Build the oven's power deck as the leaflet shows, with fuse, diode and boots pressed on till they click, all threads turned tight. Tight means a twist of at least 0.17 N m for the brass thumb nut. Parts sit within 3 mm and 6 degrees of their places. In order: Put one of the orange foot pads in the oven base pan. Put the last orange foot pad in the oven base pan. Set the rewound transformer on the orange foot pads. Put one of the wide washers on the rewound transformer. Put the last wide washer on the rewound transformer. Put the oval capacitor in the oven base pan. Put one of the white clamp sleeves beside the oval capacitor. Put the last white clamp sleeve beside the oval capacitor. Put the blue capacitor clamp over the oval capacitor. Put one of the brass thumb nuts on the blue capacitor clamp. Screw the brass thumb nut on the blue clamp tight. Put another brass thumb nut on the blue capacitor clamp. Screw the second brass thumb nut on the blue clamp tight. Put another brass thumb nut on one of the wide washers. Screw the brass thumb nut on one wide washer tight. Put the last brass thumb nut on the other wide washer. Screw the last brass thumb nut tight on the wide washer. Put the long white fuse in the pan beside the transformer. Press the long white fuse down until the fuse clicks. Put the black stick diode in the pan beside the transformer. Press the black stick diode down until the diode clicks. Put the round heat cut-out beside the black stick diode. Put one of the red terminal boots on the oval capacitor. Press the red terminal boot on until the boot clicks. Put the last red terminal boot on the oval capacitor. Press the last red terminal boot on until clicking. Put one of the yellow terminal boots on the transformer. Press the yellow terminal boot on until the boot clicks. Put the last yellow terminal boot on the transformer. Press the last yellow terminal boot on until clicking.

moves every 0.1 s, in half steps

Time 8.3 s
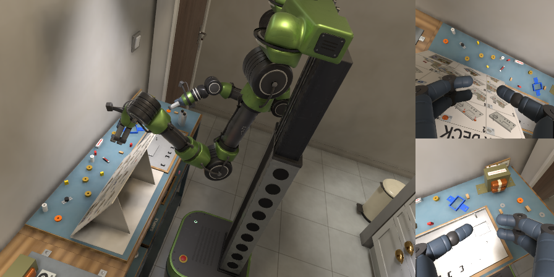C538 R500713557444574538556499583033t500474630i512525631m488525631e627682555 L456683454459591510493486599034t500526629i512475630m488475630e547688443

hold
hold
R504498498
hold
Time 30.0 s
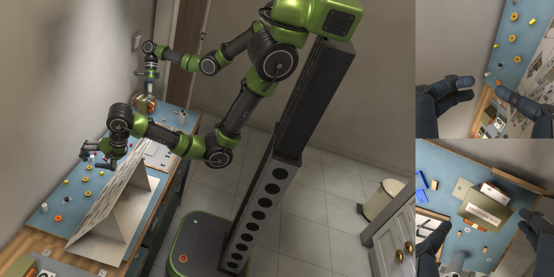C538 R466729599500600500479500598110t500436646i512563647m488563647e539657578 L438704434435576504575565489029t500524629i512478631m488478631e543674444

R502502500 L468556464446588452500
L464558464454584442500
L462560462465580434500
L460562460473578430500
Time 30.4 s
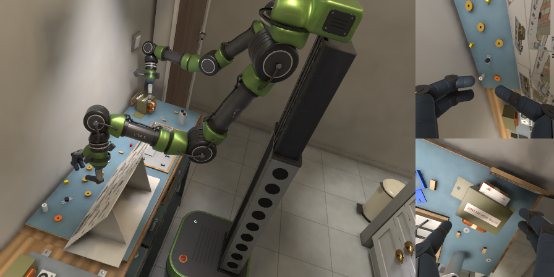C538 R466730599500600500479500598110t500436646i512563647m488563647e538657578 L433714428461592506573535441029t500524629i512478631m488478631e527669443

L462564460476584446500
L464566460478594464500
L468568460480604482500
L470568460482610490500
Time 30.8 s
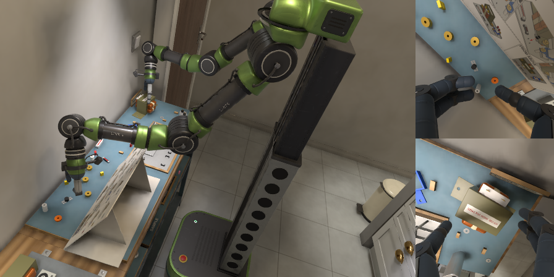C538 R465730599500600500479500598110t500436646i512563647m488563647e539657578 L427724422488599506542510410029t500524629i512478631m488478631e513662442

L470566460486612494500
L468566462488612496500
R502500500 L468566464490612496500
L470566466492612496500
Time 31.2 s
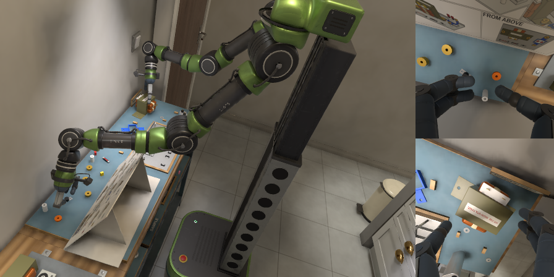C538 R466730599500600500479500598110t500436646i512563647m488563647e539657578 L422735416495600504485504401029t500524629i512478631m488478631e512661440

L472562468494610496500
L476556470496604496500
L480548476498590496500
L486540482498574498500
